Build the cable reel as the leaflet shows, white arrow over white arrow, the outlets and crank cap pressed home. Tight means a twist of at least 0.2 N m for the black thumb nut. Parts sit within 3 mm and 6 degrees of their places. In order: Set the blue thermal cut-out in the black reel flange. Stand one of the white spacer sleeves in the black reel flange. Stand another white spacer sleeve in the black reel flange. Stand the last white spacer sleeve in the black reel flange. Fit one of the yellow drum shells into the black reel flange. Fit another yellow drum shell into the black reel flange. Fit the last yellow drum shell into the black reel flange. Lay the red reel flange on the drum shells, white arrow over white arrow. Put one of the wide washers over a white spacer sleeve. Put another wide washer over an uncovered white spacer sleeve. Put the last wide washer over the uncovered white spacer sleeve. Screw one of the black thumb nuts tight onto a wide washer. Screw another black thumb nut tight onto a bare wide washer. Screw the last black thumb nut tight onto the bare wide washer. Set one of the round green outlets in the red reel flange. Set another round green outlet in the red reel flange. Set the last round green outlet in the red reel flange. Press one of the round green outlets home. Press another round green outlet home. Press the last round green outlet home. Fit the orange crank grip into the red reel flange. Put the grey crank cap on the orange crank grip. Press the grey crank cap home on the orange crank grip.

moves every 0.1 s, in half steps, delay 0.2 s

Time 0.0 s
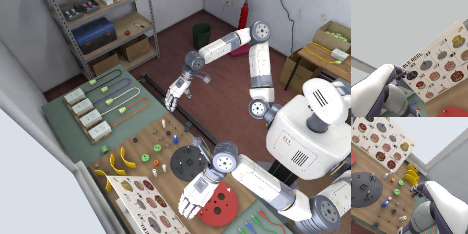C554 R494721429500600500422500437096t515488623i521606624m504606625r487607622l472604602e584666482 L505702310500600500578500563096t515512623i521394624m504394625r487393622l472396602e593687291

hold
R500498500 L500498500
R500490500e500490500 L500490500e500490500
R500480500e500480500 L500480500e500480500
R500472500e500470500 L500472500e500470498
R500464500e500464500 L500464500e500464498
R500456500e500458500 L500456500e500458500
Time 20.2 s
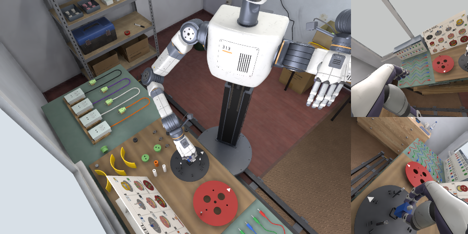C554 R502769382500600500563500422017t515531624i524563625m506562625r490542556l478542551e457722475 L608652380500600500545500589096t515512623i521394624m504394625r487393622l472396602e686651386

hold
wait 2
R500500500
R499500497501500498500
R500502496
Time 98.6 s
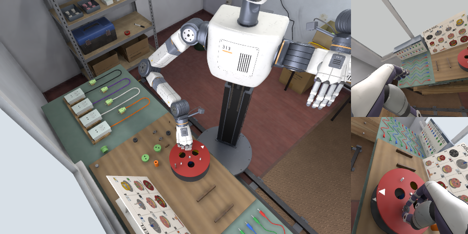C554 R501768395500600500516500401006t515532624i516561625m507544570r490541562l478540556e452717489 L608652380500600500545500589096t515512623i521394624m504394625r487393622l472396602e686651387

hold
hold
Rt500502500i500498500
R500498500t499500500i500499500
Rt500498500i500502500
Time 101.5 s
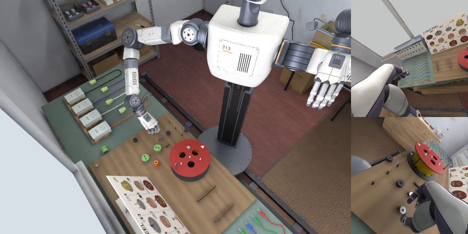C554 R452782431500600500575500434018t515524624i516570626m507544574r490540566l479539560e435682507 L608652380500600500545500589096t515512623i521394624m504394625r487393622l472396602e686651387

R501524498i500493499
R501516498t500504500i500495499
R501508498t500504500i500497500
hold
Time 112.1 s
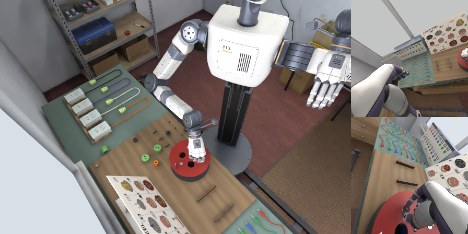C554 R515767377500600500515500401006t515532624i515562625m506544569r491541562l479539556e461724468 L608652380500600500545500589096t515512623i521394624m504394625r487393622l472396602e686651387

R500508500
R500508500
hold
hold
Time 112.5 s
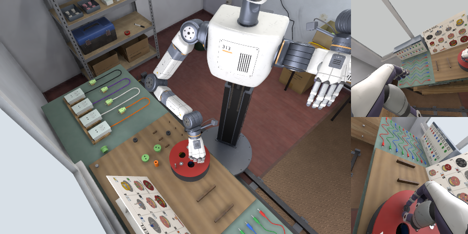C554 R515768378500600500515500401006t515532624i515562625m506544569r491541562l479539556e461724468 L608652380500600500545500589096t515512623i521394624m504394625r487393622l472396602e686651387

hold
Rt500502500i500498500
Rt500499500i500499500
Rt500498500i500502500
R500496500t500496500i500504500
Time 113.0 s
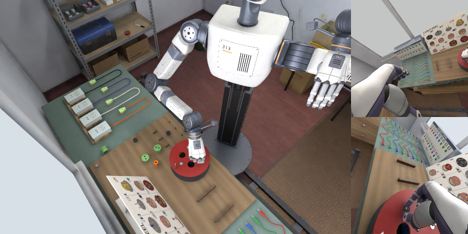C554 R515769378500600500515500401006t515532624i515562626m506544569r491541562l479539556e461725468 L608652380500600500545500589096t515512623i521394624m504394625r487393622l472396602e686651387

R500484500i500504500
R500472500t500497500m500500502r500500501l500500501
R500468500t500498500r500500502l500500502
R500472500m500499503r500499503
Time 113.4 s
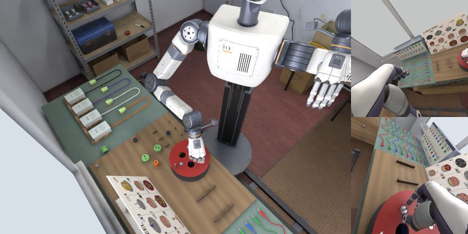C554 R515767377500600500515500401012t515528624i516566625m506544569r491541562l479539556e461724468 L608652380500600500545500589096t515512623i521394624m504394625r487393622l472396602e686651387

R500484500m500500502r499500502l500500502
Ri499501500m500500502r499500502
Rm500500502r500500501l500500501
hold
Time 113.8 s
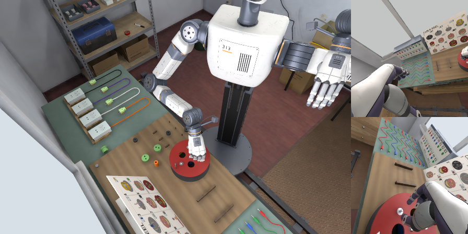C554 R515762378500600500515500401013t515527624i515567625m506543573r490541565l478539558e460723467 L608652380500600500545500589096t515512623i521394624m504394625r487393622l472396602e686651387

hold
Rt500495501i501505501m499500504
Rt500484502i500518502m499503520
Rt500471501i505529501m498524542
Rt500468498i507526499m498555544
Rt500478496i506519496m501553526
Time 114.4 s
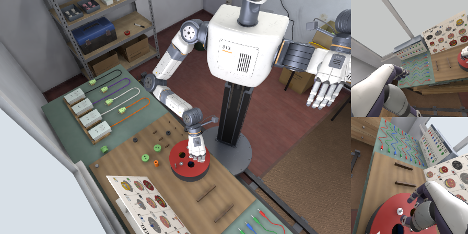C554 R515762377500600500515500401024t515521626i515576627m506543582r490541566l478539559e460723467 L608652380500600500545500589096t515512623i521394624m504394625r487393622l472396602e686651387

Ri504509497m502537506
Rt500496499m502516500
hold
Ri501501500
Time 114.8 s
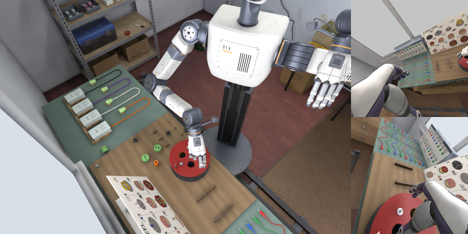C554 R515762377500600500515500401096t515489623i522604625m506600625r490541566l478539559e460723467 L608652380500600500545500589096t515512623i521394624m504394625r487393622l472396602e686651387

R498500503t500505502i500493502m500494500
R486500515499502502500t500512502i500483502m500488500
R473502530499506502500t500512501i500486501m500489500
R461504546500510500500t500511500i500490499m500489500
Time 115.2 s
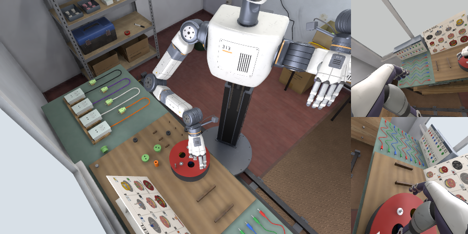C554 R515762378500600500515500401096t515489623i524604625m506605626r490541566l478539559e460723467 L608652380500600500545500589096t515512623i521394624m504394625r487393622l472396602e686651387

R454506554500510500500i500491500m500488500
R452508557500510500500i500489500m500488500
R452506557500512500500t500503498i500488500m500488500e468470565
R453506558500512500500t500509500i500496500m500489500
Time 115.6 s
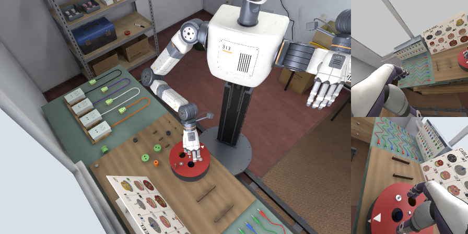C554 R508763386500600500510500400068t515504626i523586625m506589626r490541566l478539559e455721477 L608652380500600500545500589096t515512623i521394624m504394625r487393622l472396602e686651387

R453506555500512500500t500512500i500495500m500494500
R453506555502510501500t500512500m500496500
R452506557502510501500t500500499
R452506557500512500500t500501499i500497499m500497499r500500498l501500499
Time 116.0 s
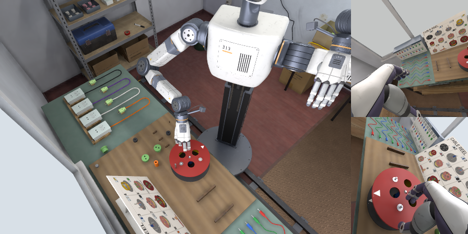C554 R498764398500600499501499400048t515512625i523576626m506575626r490541566l478539559e449714491 L608652380500600500545500589096t515512623i521394624m504394625r487393622l472396602e686651386

R452508557501512498500t500501500i500499500m500499500r500499500l501500501
R452506557500510500500t500505500i500499499m500499499r500500499l500500499
R452508557500510500500i500499500r500500498l500500498
R453510555500512500500t500501500i500501500m500501500r500500501l500500501
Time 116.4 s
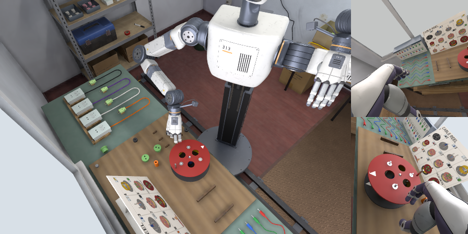C554 R487765410500600500493500400041t515516624i523572625m506572625r490540565l479539559e445703504 L608652380500600500545500589096t515512623i521394624m504394625r487393622l472396602e686651386

R454514554500512500500t500502500i500500501m500500501r499500500l501500500
R461524546500510500500t500501500i500502500m500501500r500500502l500500502
R469534537502506501500m500501500l500500501
R478542526502504501500r500500501
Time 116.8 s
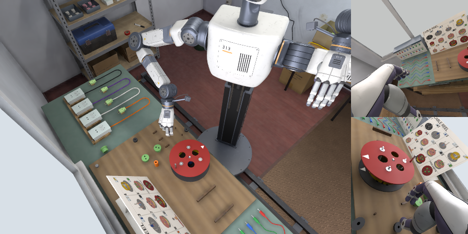C554 R477767422500600500485500401038t515519624i523572625m506572625r490540565l479539559e441690514 L608652380500600500545500589096t515512623i521394624m504394625r487393622l472396602e686651386

R488544516
R494546506500502500500
R499542502e509526496
R500526500
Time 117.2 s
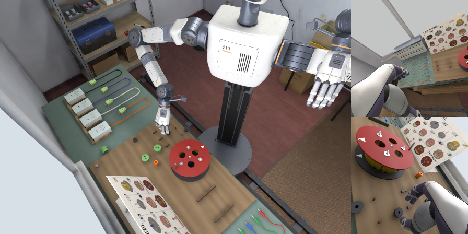C554 R472775428500600500481500402038t515520624i523574625m506573625r490540566l479539560e442688517 L608652380500600500545500589096t515512623i521394624m504394625r487393622l472396602e686651386

hold
hold
hold
R500510500
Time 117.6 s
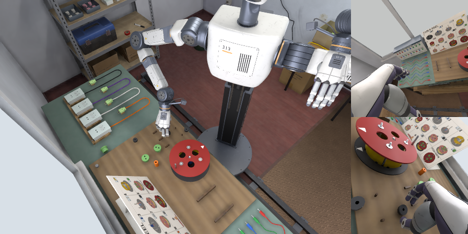C554 R472781429500600500481500402038t515520624i523574625m506573625r490540566l479539560e443692517 L608652380500600500545500589096t515512623i521394624m504394625r487393622l472396602e686651386

R501520498t500504500i500496500m500496500
R503524499
R501522498t500504500i500496500m500495500
R500516500t500503500i500496500m500495500
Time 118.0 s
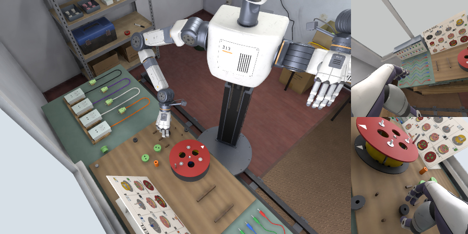C554 R472784428500600500481500402034t515522624i523571625m506571625r490540566l479539560e444693517 L608652380500600500545500589096t515512623i521394624m504394625r487393622l472396602e686651386

R500508500t500503500i500496500m500496500
Rt500503500i500496500m500495500
Rt500503500i500496500m500495500
Rt500503500i500496500m500495500
